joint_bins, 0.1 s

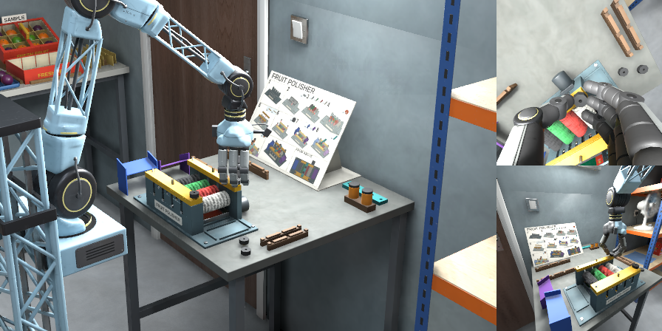R joints -9 10 -24 123 5 49 116, 539 -113 142, 0 -1 -100, -70 -72 1, 21, tips 0 -21 175, 30 16 176, 0 23 178, -30 15 176. Torso joints 386. Base. Camera -761 -1801 1104, 57 72 -40, 78 -62 0

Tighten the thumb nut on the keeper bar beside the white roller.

125 128 124 128 129 128 159 11 128 128 128 128 128 128 128 128 128 128 128 128 128 128 128 128
